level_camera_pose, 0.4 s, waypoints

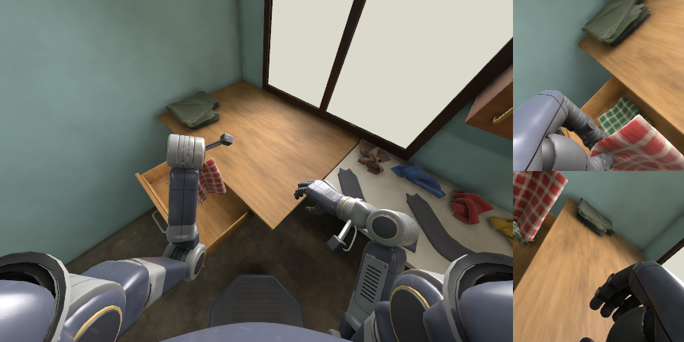R 149 485 253, -19 94 28, -54 -34 77, 31, tips 15 24 124, 21 70 125, 4 70 125, -13 70 121, -28 72 109. L -200 450 362, -5 100 6, 52 8 -85, 0, tips 15 -38 124, 21 -52 126, 8 -53 126, -13 -48 122, -28 -49 109. Base. Head 0 52. Camera 1408, 0 79 62, 100 0 0
R537621313481594528446466577031t500500500i500500500m500500500r500500500l500500500 L450612341495600506552508415000t500500500i500500500m500500500r500500500l500500500 B500500500 E500500

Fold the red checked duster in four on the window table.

R537621313481594528446466577032t500499500i500501500m500501500 L451613338497600507530507405000t505464481i497523489m498511493r500501500l500498500
